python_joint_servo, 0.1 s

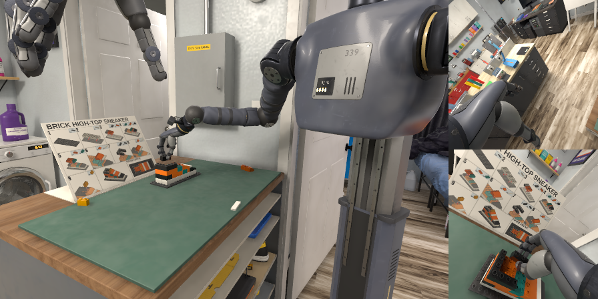R joints -45 41 44 115 18 -66 63, 289 -643 121, 12 -12 -99, 40 -90 16, 11, tips 15 34 124, 24 61 125, 6 60 125, -10 43 56, -22 42 51. L joints 88 21 -65 91 54 -98 60, 607 53 398, 0 0 -100, -100 0 0, 96, tips 15 12 123, 21 -106 124, 4 -106 125, -13 -107 122, -28 -104 102. Torso joints 828. Base. Camera 651 352 371, -54 -82 -21, -84 54 2
right.servo_j([-0.788, 0.716, 0.775, 2.008, 0.316, -1.144, 1.097])
right.gripper.move(0.011)
right.move_thumb(0.015, 0.034, 0.124)
right.move_index(0.024, 0.061, 0.125)
right.move_middle(0.006, 0.060, 0.125)
right.move_ring(-0.010, 0.043, 0.056)
right.move_little(-0.022, 0.042, 0.051)
left.servo_j([1.540, 0.369, -1.140, 1.594, 0.944, -1.705, 1.043])
left.gripper.move(0.096)
left.move_thumb(0.015, 0.012, 0.123)
left.move_index(0.021, -0.106, 0.124)
left.move_middle(0.004, -0.106, 0.125)
left.move_ring(-0.013, -0.107, 0.122)
left.move_little(-0.028, -0.104, 0.102)
torso.move(0.828)
base.move(0.000, 0.000, 0.000)

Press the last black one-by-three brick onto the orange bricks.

right.servo_j([-0.782, 0.717, 0.764, 1.986, 0.324, -1.106, 1.083])
right.gripper.move(0.000)
right.move_thumb(0.016, 0.047, 0.120)
right.move_index(0.023, 0.056, 0.123)
right.move_middle(0.006, 0.053, 0.122)
right.move_little(-0.021, 0.041, 0.051)
